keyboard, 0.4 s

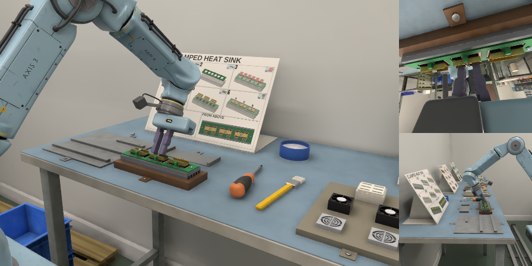R -99 278 798, -28 86 -43, 83 -1 -56, 13. Base. Camera 335, 0 28 96, 100 -2 0

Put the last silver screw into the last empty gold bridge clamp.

> a5 r23 w14 i1 q4 l1 z3
